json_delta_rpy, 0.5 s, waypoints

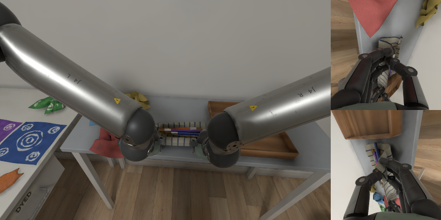R 529 -92 61, 68 6 -74, -74 6 -67, 0, tips 0 -7 146, 23 -6 144, 0 8 149, -23 -5 144. L 523 83 65, 67 -5 -74, 74 4 67, 0, tips 0 8 145, 23 4 144, 0 -7 149, -23 4 144. Base. Camera 139 7 550, 75 7 -65, 9 -100 0

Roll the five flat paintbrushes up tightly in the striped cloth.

{"right": {"position": {"x": -24.9, "y": -2.2, "z": -20.0}, "rotation": {"roll": 0.2, "pitch": -2.2, "yaw": 0.0}, "thumb": {"thumb_x": 0.0, "thumb_y": 14.3, "thumb_z": -7.5}, "index": {"index_x": 0.0, "index_y": -0.3, "index_z": -0.2}, "middle": {"middle_x": 0.0, "middle_y": -14.3, "middle_z": -5.4}, "ring": {"ring_x": 0.0, "ring_y": -1.6, "ring_z": -0.8}}, "left": {"position": {"x": -30.3, "y": 2.3, "z": -25.0}, "rotation": {"roll": -0.5, "pitch": -2.3, "yaw": 0.4}, "thumb": {"thumb_x": 0.0, "thumb_y": -12.9, "thumb_z": -6.2}, "index": {"index_x": 0.0, "index_y": -0.4, "index_z": 0.6}, "middle": {"middle_x": 0.0, "middle_y": 13.8, "middle_z": -6.0}, "ring": {"ring_x": 0.0, "ring_y": 1.5, "ring_z": -0.8}}, "base": {"forward": 0.5, "left": 0.0, "turn_left": 0.0}}
